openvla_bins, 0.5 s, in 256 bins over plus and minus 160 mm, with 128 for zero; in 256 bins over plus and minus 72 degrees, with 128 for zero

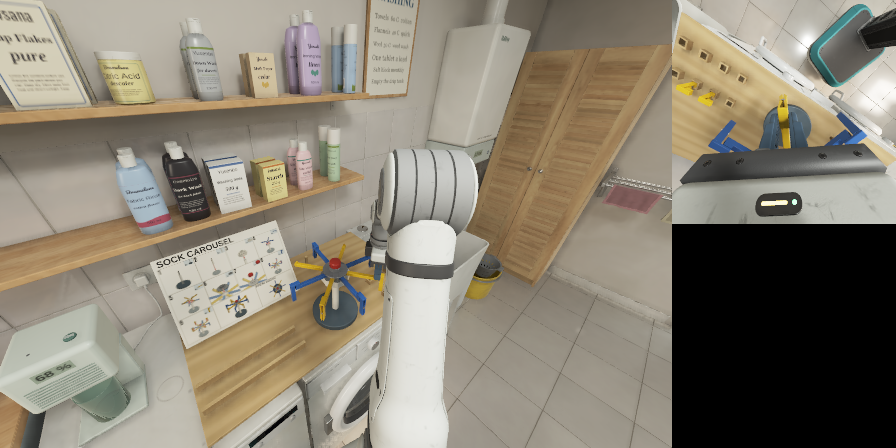R 133 159 771, 0 85 53, -23 51 -83, 13. Base. Camera 1658, 0 -85 -52

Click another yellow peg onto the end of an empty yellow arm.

128 129 129 128 128 128 1 128 128 128
